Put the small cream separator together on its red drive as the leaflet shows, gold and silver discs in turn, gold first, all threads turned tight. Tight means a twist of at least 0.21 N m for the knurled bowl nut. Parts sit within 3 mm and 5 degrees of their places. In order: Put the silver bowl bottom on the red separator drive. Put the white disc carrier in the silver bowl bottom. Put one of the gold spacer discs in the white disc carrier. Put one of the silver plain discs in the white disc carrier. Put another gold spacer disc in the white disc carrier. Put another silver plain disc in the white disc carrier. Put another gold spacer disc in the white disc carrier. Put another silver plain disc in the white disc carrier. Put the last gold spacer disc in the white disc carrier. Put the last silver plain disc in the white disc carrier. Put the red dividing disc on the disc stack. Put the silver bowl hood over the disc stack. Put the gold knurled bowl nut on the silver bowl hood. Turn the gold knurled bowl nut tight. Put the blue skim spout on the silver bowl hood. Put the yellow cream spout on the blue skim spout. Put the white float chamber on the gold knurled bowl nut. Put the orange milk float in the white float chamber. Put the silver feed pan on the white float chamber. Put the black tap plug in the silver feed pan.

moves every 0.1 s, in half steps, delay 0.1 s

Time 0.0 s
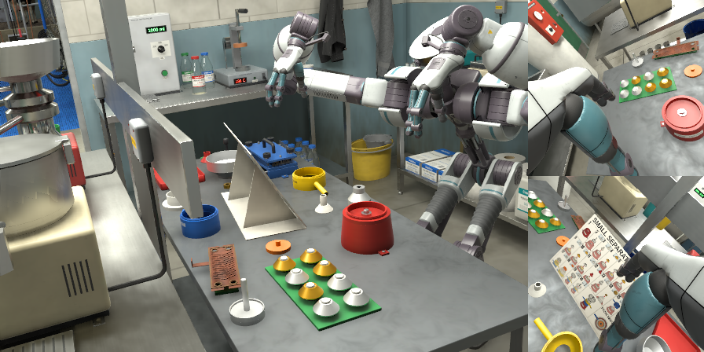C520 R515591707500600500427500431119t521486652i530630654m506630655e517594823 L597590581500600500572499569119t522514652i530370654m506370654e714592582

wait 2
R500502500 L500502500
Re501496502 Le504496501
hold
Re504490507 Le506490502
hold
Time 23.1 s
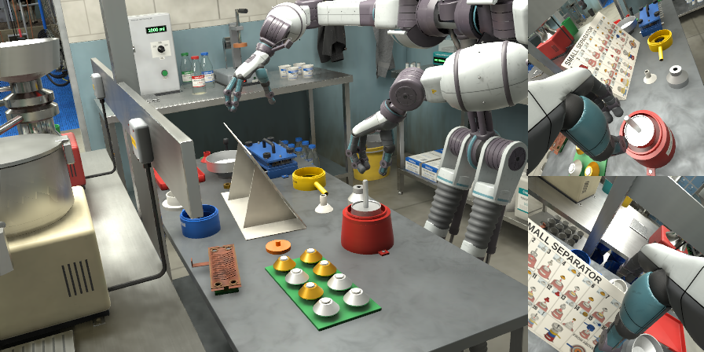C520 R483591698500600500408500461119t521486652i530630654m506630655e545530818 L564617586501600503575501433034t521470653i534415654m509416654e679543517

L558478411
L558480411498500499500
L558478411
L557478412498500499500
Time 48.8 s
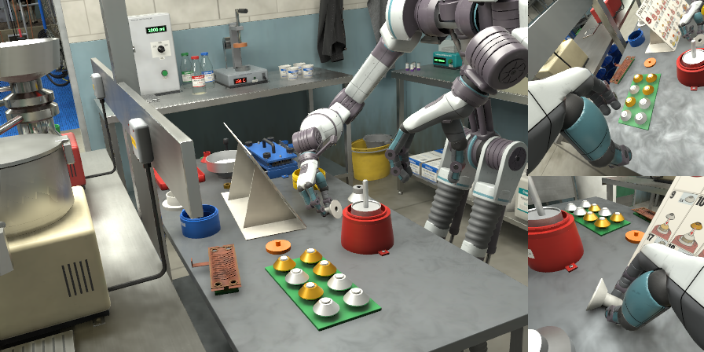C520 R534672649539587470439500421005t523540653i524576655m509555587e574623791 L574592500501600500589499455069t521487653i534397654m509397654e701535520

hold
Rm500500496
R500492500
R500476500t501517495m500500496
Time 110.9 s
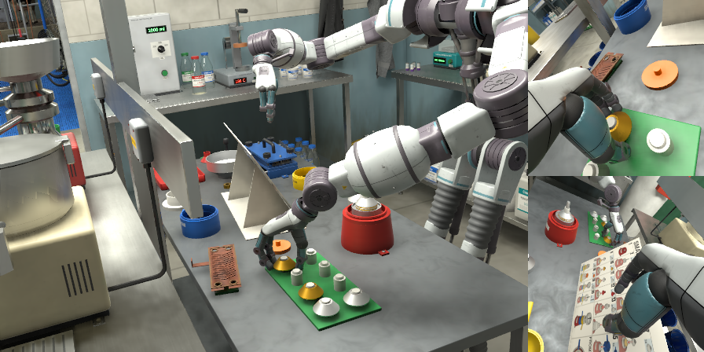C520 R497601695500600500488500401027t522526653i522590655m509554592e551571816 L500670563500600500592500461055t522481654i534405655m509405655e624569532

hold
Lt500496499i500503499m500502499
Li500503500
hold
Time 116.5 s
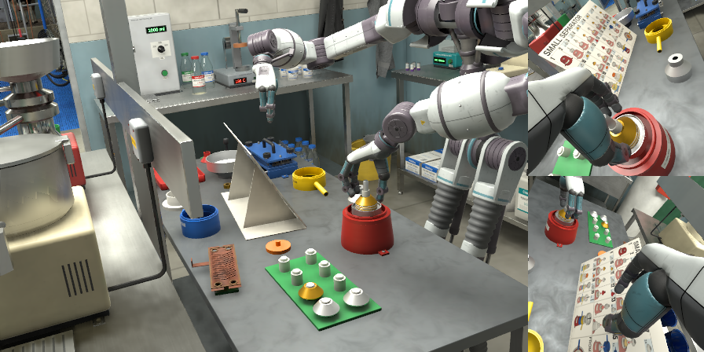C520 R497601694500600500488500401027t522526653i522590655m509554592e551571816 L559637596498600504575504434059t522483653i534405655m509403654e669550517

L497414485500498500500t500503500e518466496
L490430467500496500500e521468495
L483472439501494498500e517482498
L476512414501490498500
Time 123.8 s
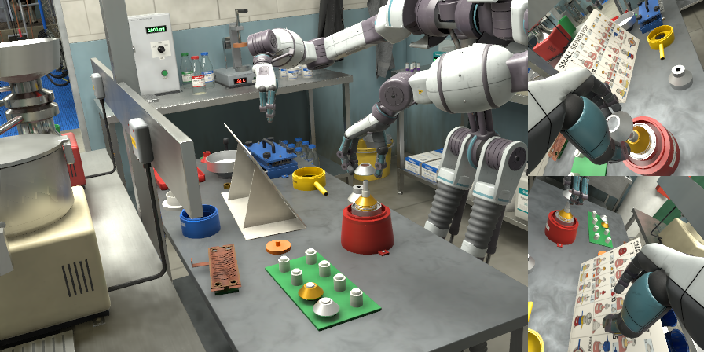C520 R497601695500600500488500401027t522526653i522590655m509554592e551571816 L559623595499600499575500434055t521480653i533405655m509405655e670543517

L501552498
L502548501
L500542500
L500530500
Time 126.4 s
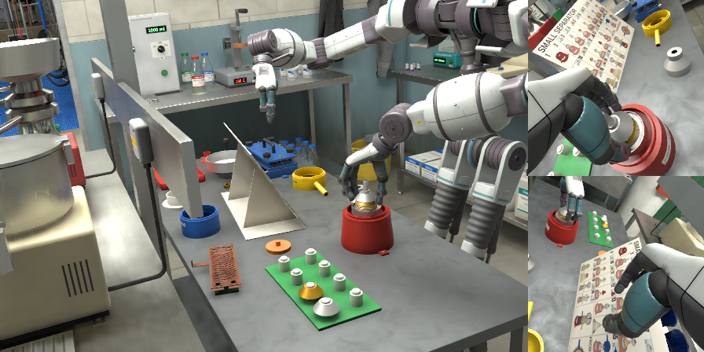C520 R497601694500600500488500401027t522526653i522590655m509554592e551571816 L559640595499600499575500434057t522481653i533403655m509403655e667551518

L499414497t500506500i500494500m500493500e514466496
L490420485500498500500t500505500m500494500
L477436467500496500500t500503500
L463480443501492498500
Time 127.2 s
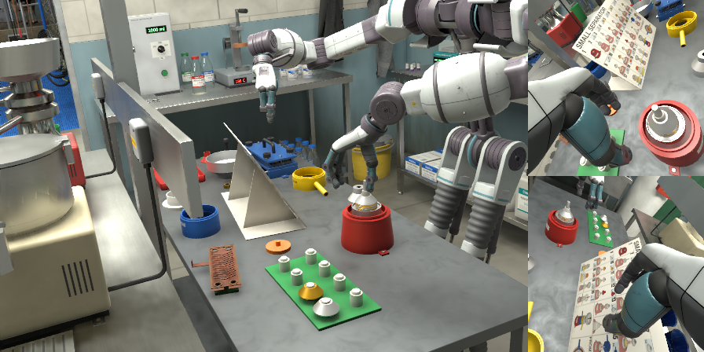C520 R497602694500600500488500401027t522526653i522590655m509554592e551571816 L547626578500600500580500440069t521487653i534397655m509397655e668544517

L444534415499488502500e471510503
L443534417499488502500e469514503
L443534417499488502500e466516504
L444534415499488502500e465518506
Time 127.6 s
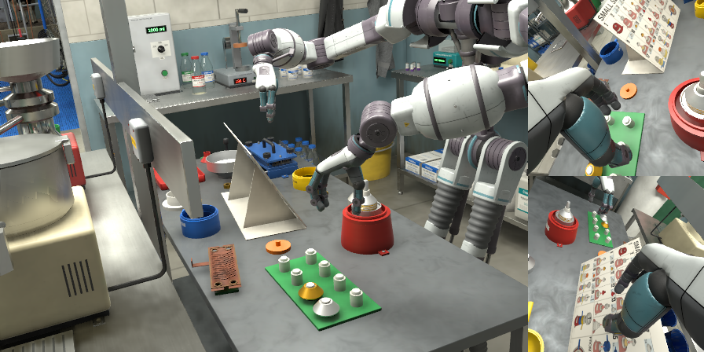C520 R497601695500600500488500401027t522526653i522590655m509554592e551571816 L535633560500600501585500447069t521487653i534397655m509397655e661546517

L444534415499488502500e461518509
L443534417497488501500
L445536418498488499500
L447536421500488500500
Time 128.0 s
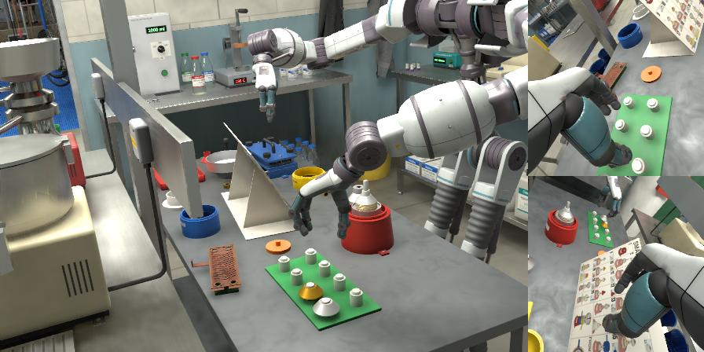C520 R497601694500600500488500401027t522526653i522590655m509554592e551571816 L523640543500600501589500454069t521487653i534397655m509397655e653550519

L450532425499490502500
L459524441496492503500e462514511
L472516460497494501500e471506507
L485506481
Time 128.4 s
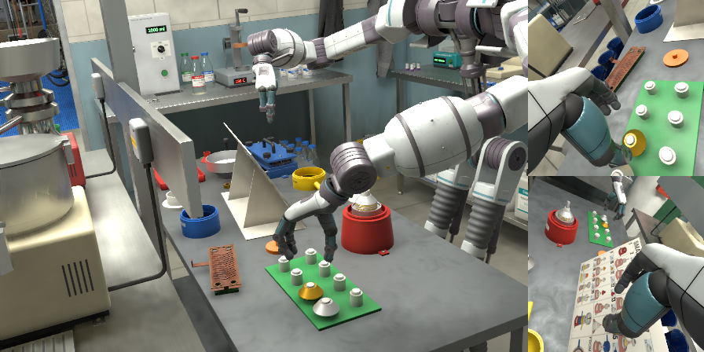C520 R497601694500600500488500401027t522526653i522590655m509554592e551571816 L514647528500600501592500460069t521487653i534397655m509397655e643556522

hold
hold
hold
hold
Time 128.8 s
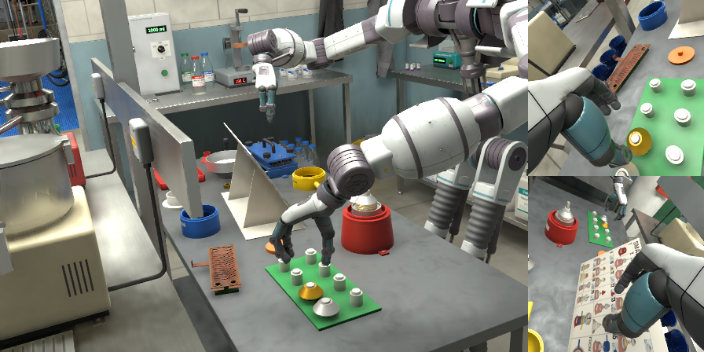C520 R497601695500600500488500401027t522526653i522590655m509554592e551571816 L513647527500600500592500461069t521487653i534397655m509397655e641556522

hold
L502518501
L504538500
L508556502
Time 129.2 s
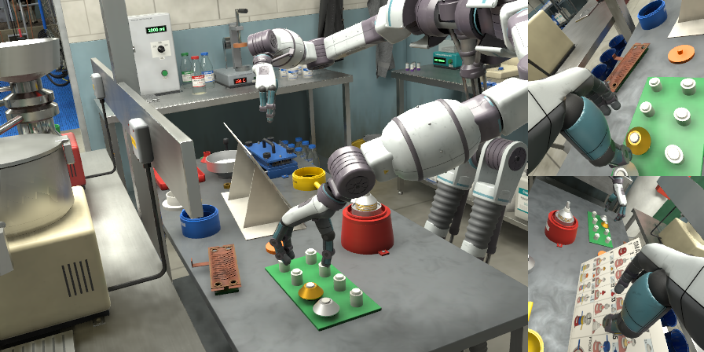C520 R497601695500600500488500401027t522526653i522590655m509554592e551571816 L513649527500600500592500461069t521487653i534397655m509397655e641557522

L505560503497500501500
L503560504
L500554500e485522510
L501546498500500500500
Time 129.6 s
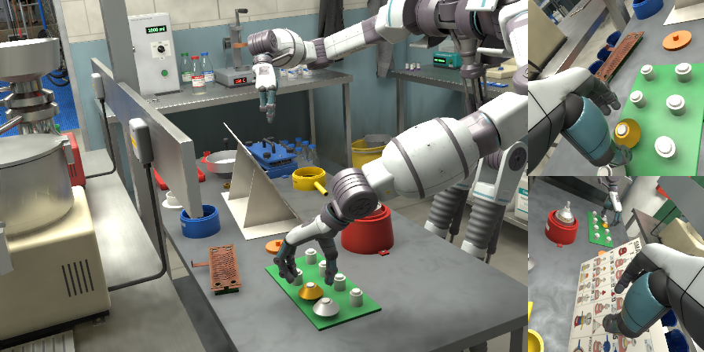C520 R497601694500600500488500401027t522526653i522590655m509554592e551571816 L514662527500600499592500461069t521487653i534397655m509397655e640563524

L500536500
L502532501
L500522500
L498510499
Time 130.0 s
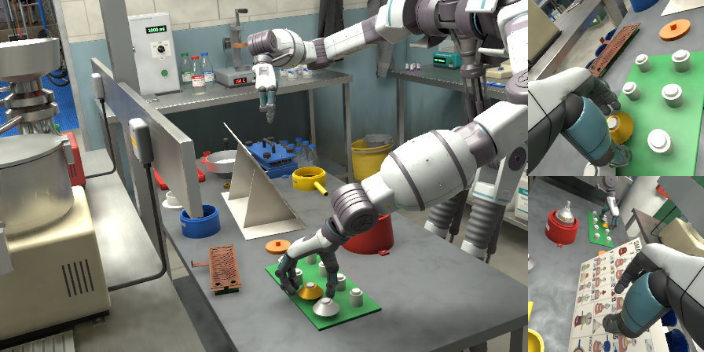C520 R497602694500600500488500401027t522526653i522590655m509554592e551571816 L514669527500600500592500461069t521487653i534397655m509397655e638567526

hold
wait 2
Lt500496500i500503500m500504500
Lt500494500i500506500m500506500
Li500509500
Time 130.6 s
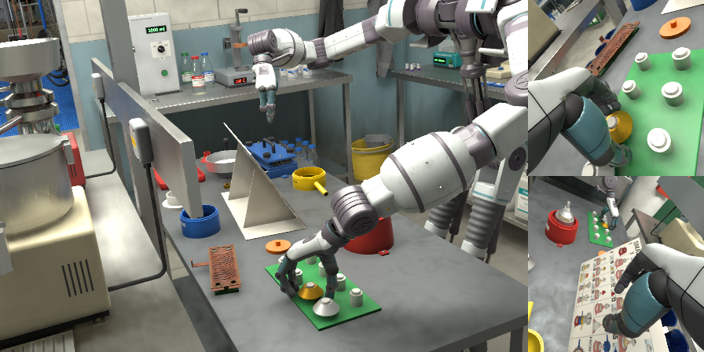C520 R497601695500600500488500401027t522526653i522590655m509554592e551571816 L514670527500600499592500461066t522485653i533399655m509399655e638568526

Lt500496500i500505500m500506500
Lt500496500i500504500m500505500
Lt500501500i500501500
Lt500499499i500503499m500501499
hold
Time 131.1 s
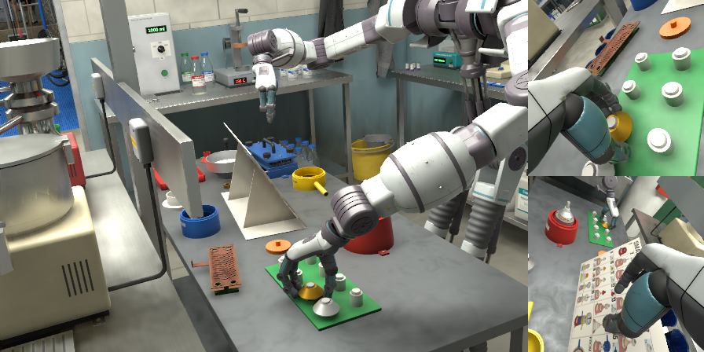C520 R497601695500600500488500401027t522526653i522590655m509554592e551571816 L514670527500600499592500461056t522481654i534405655m509405655e638568526

Lt500496499i500504499m500501499
Lt500496500i500503500
hold
hold
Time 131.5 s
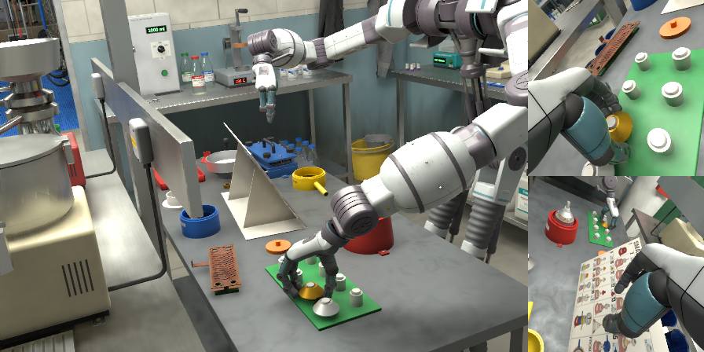C520 R497601695500600500488500401027t522526653i522590655m509554592e551571816 L514670527500600499592500461055t521481653i534406655m509405654e638568526

L500478500
L502454501
L504434505e518460483
L512430516e524454481
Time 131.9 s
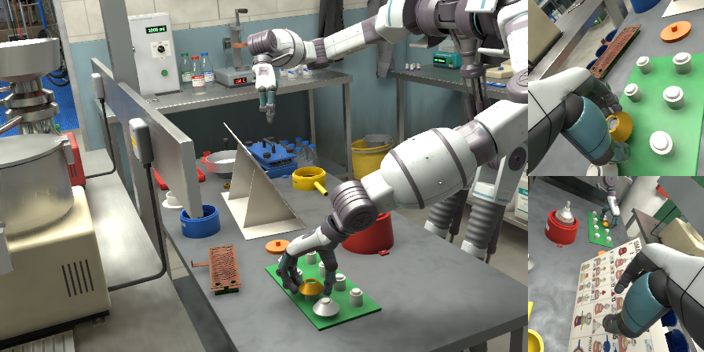C520 R497601694500600500488500401027t522526653i522590655m509554592e551571816 L514666527500600499592500461055t521481653i534406655m509405654e639566525

L525434541500506500500e536456481
L541440563500510500500e547462480
L550448575501512498500e549466481
L554450577503512499500e547468485
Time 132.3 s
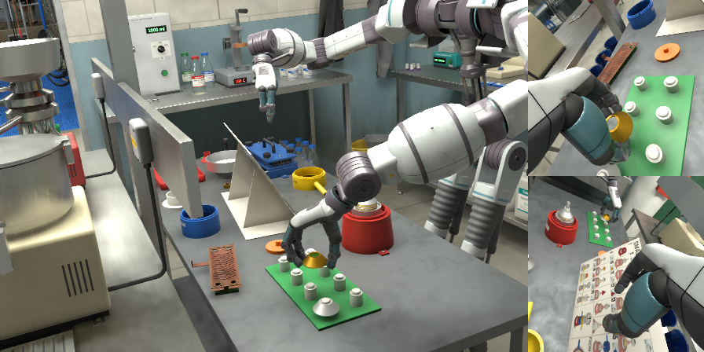C520 R497601695500600500488500401027t522526653i522590655m509554592e551571816 L519652535499600499591500458055t521481653i534406655m509405654e646556521

L551448578503512499500
L551446578501512498500
L552452581501512498500
L552448581503512499500
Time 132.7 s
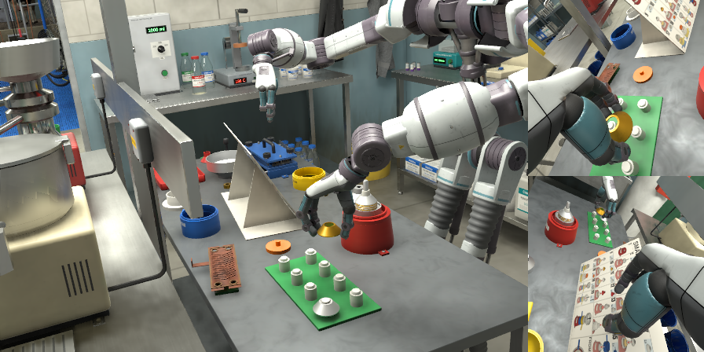C520 R497601694500600500488500401027t522526653i522590655m509554592e551571816 L530641551500600499587500450055t521481653i534406655m509405654e656550518

L550448580503512499500
L551448578501510498500e530476496
L551448578501510498500e525476495
L551448578501512498500e522476496
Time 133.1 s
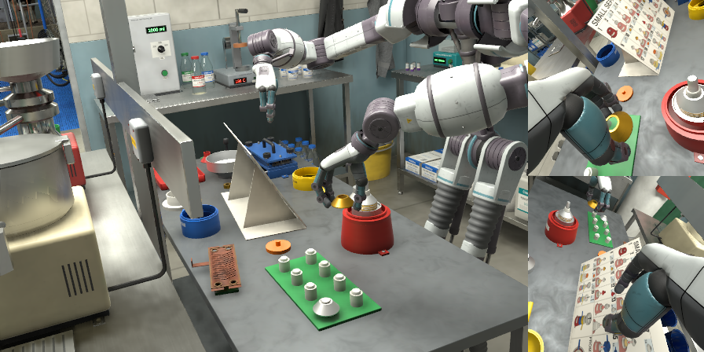C520 R497601694500600500488500401027t522526653i522590655m509554592e551571816 L541630568499600499583500444055t521481653i534406655m509405654e664546517

L553452579501512498500
L549450577503512499500
L549468577503510499500
L546488570501508498500
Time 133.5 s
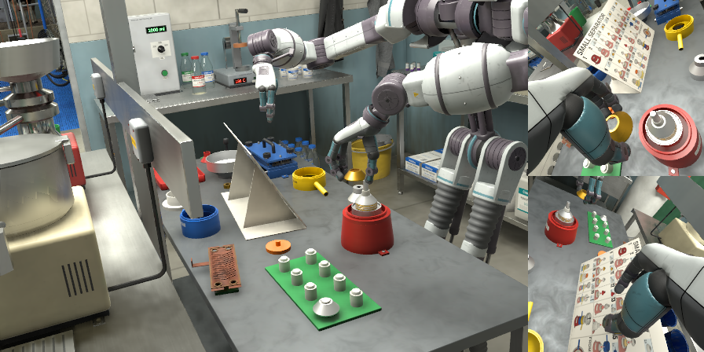C520 R497601695500600500488500401027t522526653i522590655m509554592e551571816 L551619584499600499578500437055t521481653i534406655m509405654e669542516

L534518550501506498500
L518542530t501497500
L507552513
L501548503
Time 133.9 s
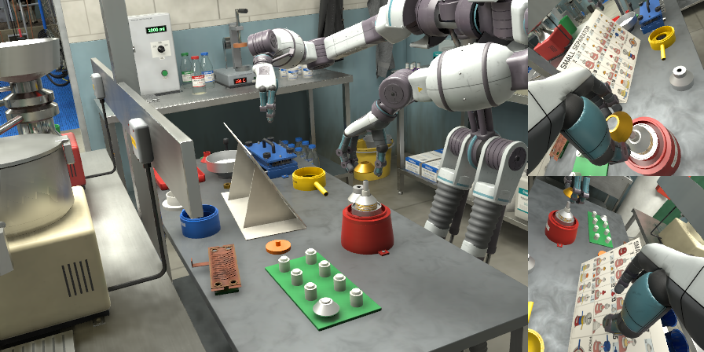C520 R497601695500600500488500401027t522526653i522590655m509554592e551571816 L559622595500600499575500434055t521481653i534406655m509405654e670543517

L501548498e492510502
L502550501
L500546500
L500540500
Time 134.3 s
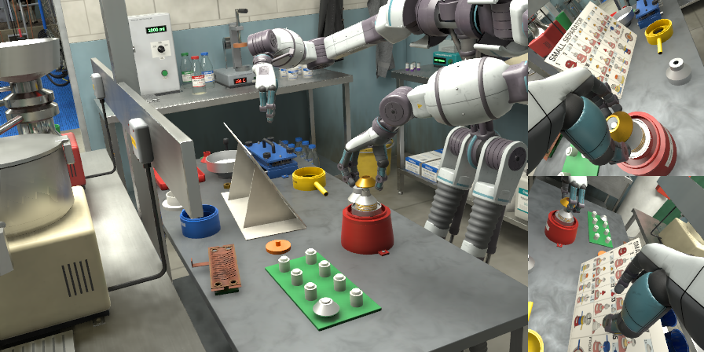C520 R497601694500600500488500401027t522526653i522590655m509554592e551571816 L559632596500600500575500434055t522481653i534406655m509406654e668546517

L500522500
hold
hold
hold
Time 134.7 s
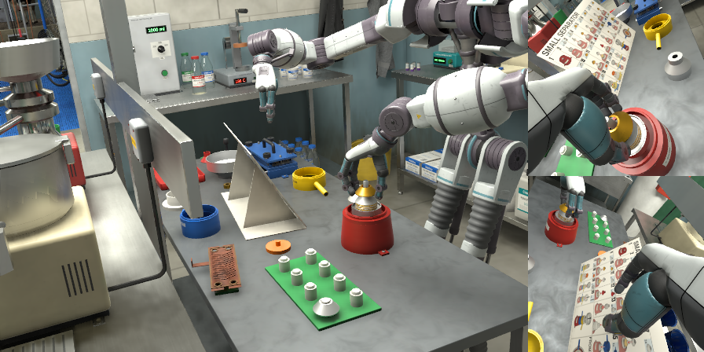C520 R497601694500600500488500401027t522526653i522590655m509554592e551571816 L559637596500600500575500434055t522481653i534406655m509406654e667548517

L500502500
L498504499
L498506499
L498510499
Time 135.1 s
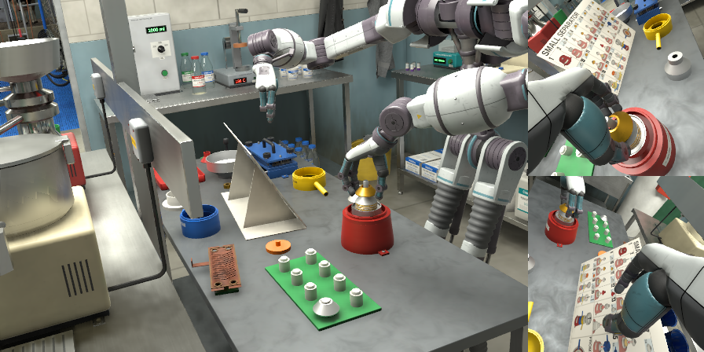C520 R497601695500600500488500401027t522526653i522590655m509554592e551571816 L559638596500600500575500434055t522481653i534406655m509406654e667549517

L500512500
L500514500
L500516500
L500516500
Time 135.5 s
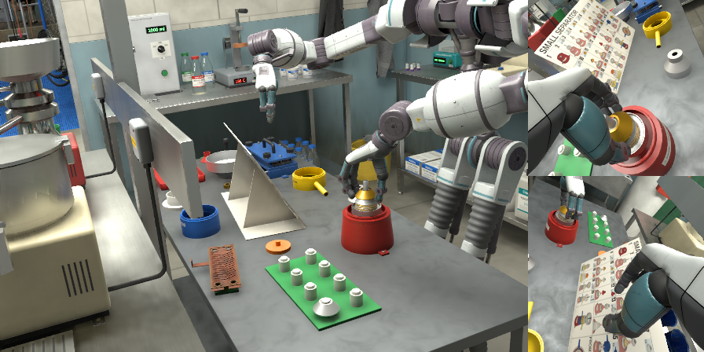C520 R497601695500600500488500401027t522526653i522590655m509554592e551571816 L559640596500600500575500434055t522481653i534406655m509406654e666550518

L500510500
hold
hold
hold
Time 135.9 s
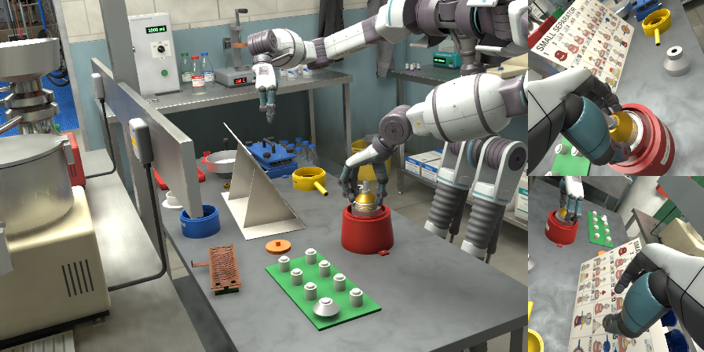C520 R497601694500600500488500401027t522526653i522590655m509554592e551571816 L559642596500600500575500434055t522481653i534406655m509406654e666551518

hold
Lt501498500i500502500
L500500500500498500500t500499500i500501500m500501500
Lt500501500i500499500m500499500
L500496500500500500500
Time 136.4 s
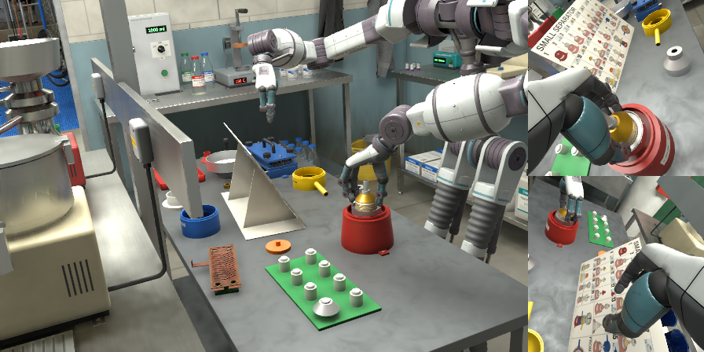C520 R497601694500600500488500401027t522526653i522590655m509554592e551571816 L559642596500600500575500434055t522482653i534406655m509406654e666551518

L500476500500502500500t500501500i500498500m500498500
L500452500t500502500m500498500
L500428500t500505500i500495500m500494500e509468496
L499416497i500493500m500494500
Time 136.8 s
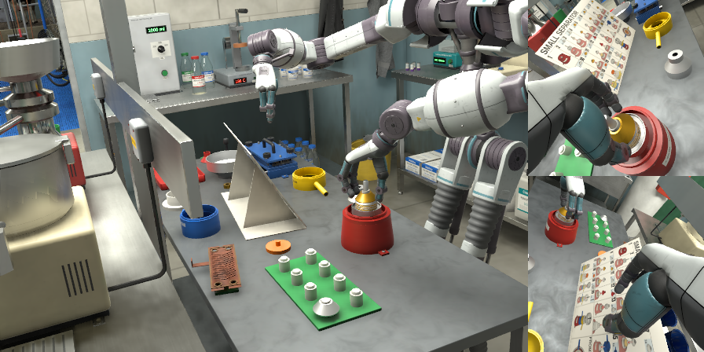C520 R497601694500600500488500401027t522526653i522590655m509554592e551571816 L559637596499600500575500434058t522483653i534404655m509404654e667549517

L492422482500498500500t500503500m500495500
L483442461501496498500
L470480434501492498500
L461512413500490500500
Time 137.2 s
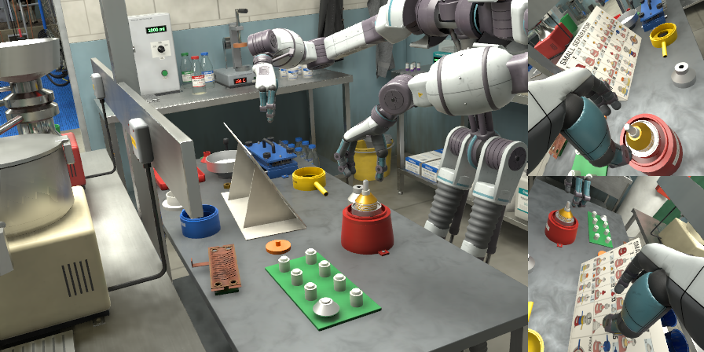C520 R497601695500600500488500401027t522526653i522590655m509554592e551571816 L557622592500600499576500435069t522487653i534398655m509398654e670543517

L458530406500490500500
L456532405500490500500e491504500
L458532406500490500500e487502500
L458530406499490502500
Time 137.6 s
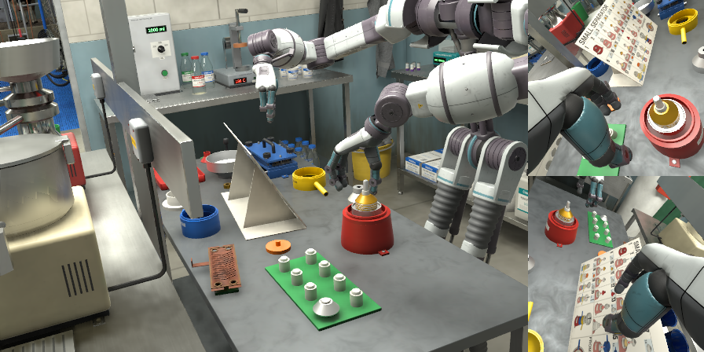C520 R497601694500600500488500401027t522526653i522590655m509554592e551571816 L549626573500600500580500440069t522487653i534398655m509397654e670544517

L459528407499490502500
L459530407500490500500
L458530406498490499500
L458532406497488501500
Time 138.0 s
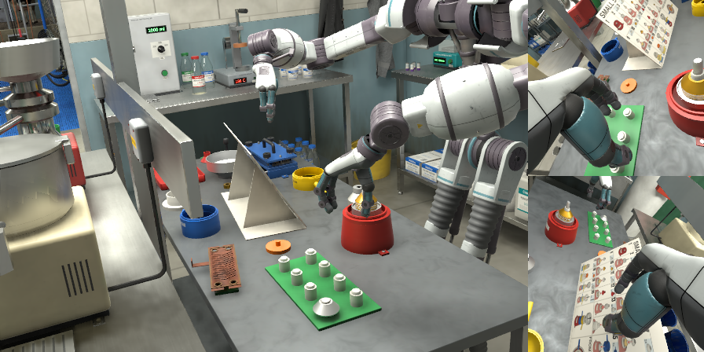C520 R497601695500600500488500401027t522526653i522590655m509554592e551571816 L540632554500600501584500446069t522487653i534398655m509397654e666546517

L457530408499488502500e468512505
L459530407499490502500e463514505
L458530406497490501500e459518508
L459534407498490499500e456524510
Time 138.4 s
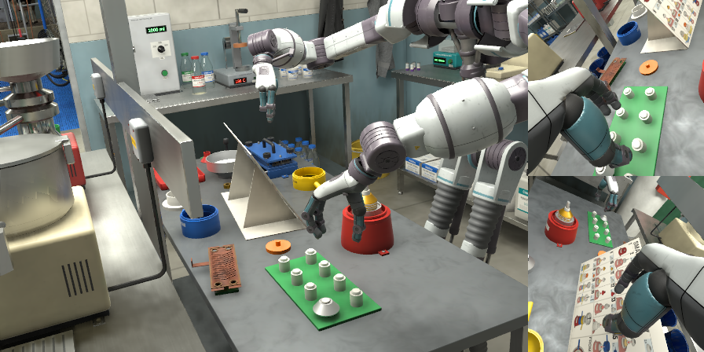C520 R497601694500600500488500401027t522526653i522590655m509554592e551571816 L531639534500600501588501453069t522487653i534397655m509397654e659549518

L457528411499490502500e453522511
L463528418499490502500
L473524437497492501500
L481512455
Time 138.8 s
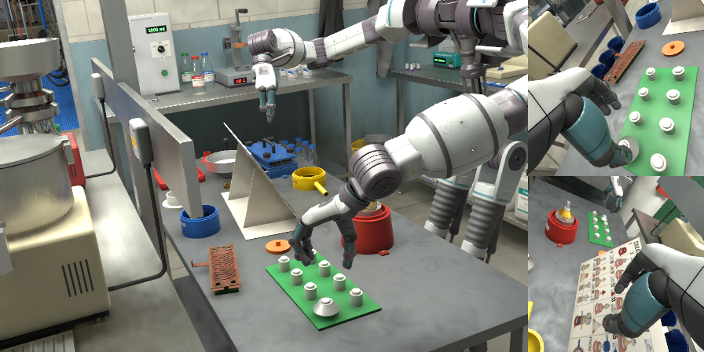C520 R497602694500600500488500401027t522526653i522590655m509554592e551571816 L523645515500600502591501459069t522487653i534397655m509397654e649555520

L489504478497498501500
L497502494
hold
hold
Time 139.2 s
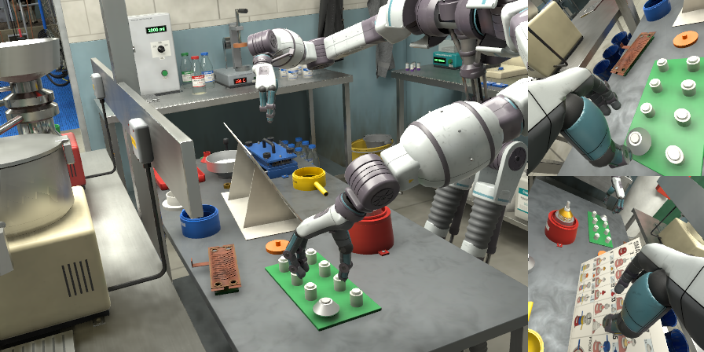C520 R497601694500600500488500401027t522526653i522590655m509554592e551571816 L520647509500600501592500461069t522487653i534397655m509397654e645557521

L502518501
L504538502
L505556503498500499500
L505560503e489522508
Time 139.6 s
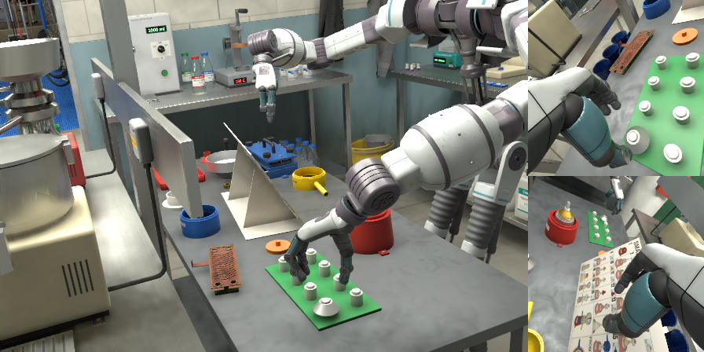C520 R497601695500600500488500401027t522526653i522590655m509554592e551571816 L520651510500600500592500461069t522487653i534397655m509397654e645558522

L504560502
L502556501
L502546501
L500536500
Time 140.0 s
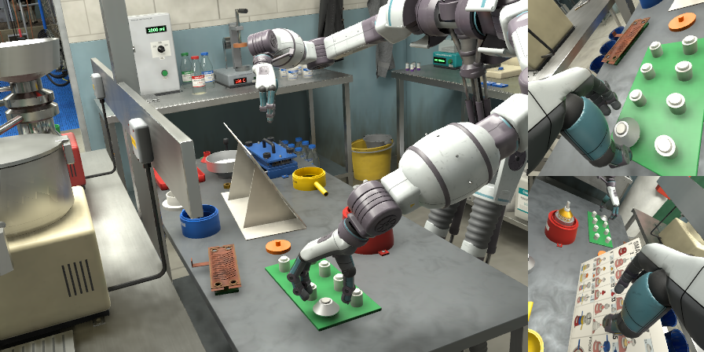C520 R497601695500600500488500401027t522526653i522590655m509554592e551571816 L521663510500600500592500461069t522487653i534397655m509397654e643564524

L499526497
L502524501
L500512500
hold
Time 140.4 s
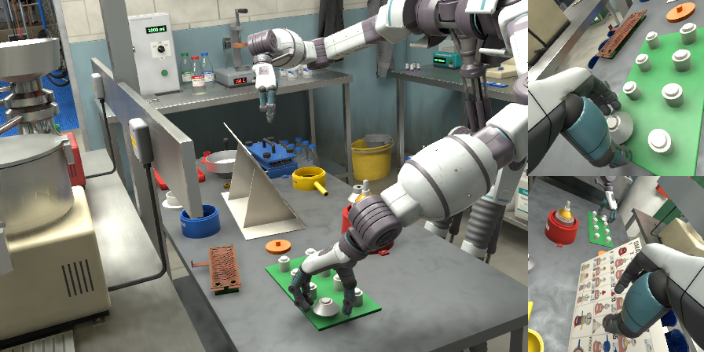C520 R497601694500600500488500401027t522526653i522590655m509554592e551571816 L521670510500600500592500461069t522487653i534397655m509397654e641568525

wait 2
Lt500497500i499501500m500502500
Lt500493500i499505500m500505500
Li500508500
Li500505500m500505500
